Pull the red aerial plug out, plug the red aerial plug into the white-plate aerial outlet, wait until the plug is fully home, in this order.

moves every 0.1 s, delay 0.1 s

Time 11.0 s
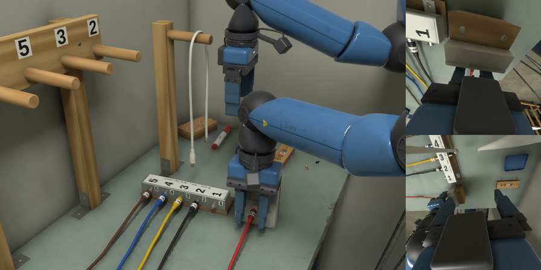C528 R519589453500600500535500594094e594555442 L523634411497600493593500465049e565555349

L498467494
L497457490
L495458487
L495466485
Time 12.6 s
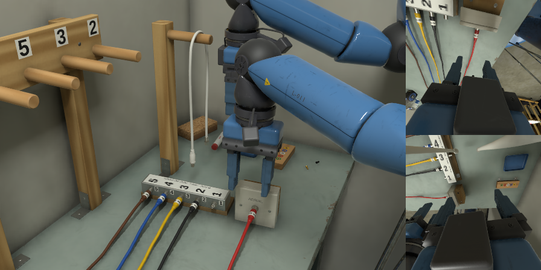C528 R519589453500600500535500594094e594555442 L520609403497600493593500465050e569556343

hold
hold
hold
hold
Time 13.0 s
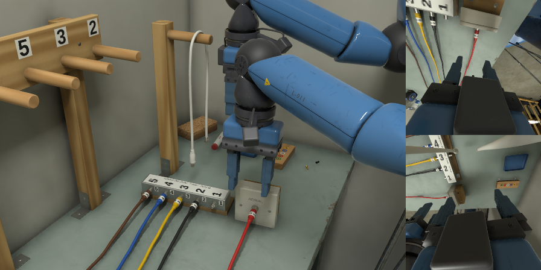C528 R519589453500600500535500594094e594555442 L520609403497600493593500465050e569556343

hold
hold
hold
hold
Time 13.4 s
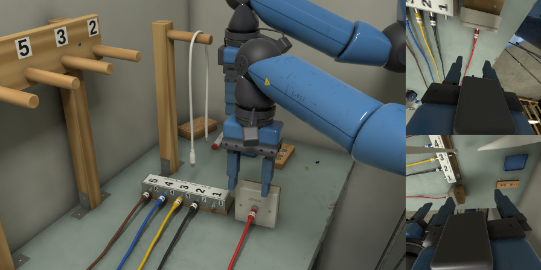C528 R519589453500600500535500594094e594555442 L520609403497600493593500465050e569556343

done
